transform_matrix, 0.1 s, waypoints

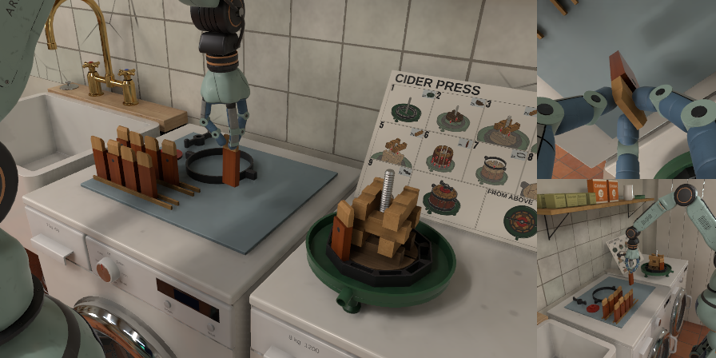R 516 39 161, 7 -1 -100, 38 -93 4, 14, tips 0 -15 146, 12 7 147, -12 9 147. Base. Camera -161 -502 523, 74 49 -46, 55 -83 1
matrix: 0.923 0.377 0.071 0.516 0.379 -0.925 -0.014 0.039 0.061 0.040 -0.997 0.161; gripper: 0.014; thumb: 0.000 -0.015 0.146; index: 0.012 0.007 0.147; middle: -0.012 0.009 0.147
base: 0.000 0.000 0.000

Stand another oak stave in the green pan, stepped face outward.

matrix: 0.913 0.401 0.072 0.520 0.402 -0.915 -0.011 0.006 0.061 0.039 -0.997 0.166; gripper: 0.000; thumb: 0.000 -0.013 0.145; index: 0.004 0.003 0.144; middle: -0.007 0.010 0.145
